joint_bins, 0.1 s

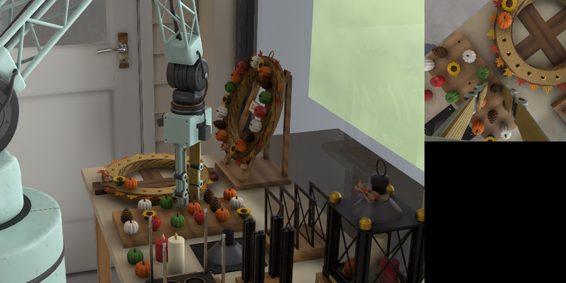R joints 45 57 105 -1 19 92, 561 -532 59, -1 1 -100, 69 -72 -1, 47. Torso joints 283. Base. Camera -1123 -54 858, 89 -29 -35, -31 -95 1

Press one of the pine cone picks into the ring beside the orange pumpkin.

128 128 127 128 129 128 10 128 128 128 128
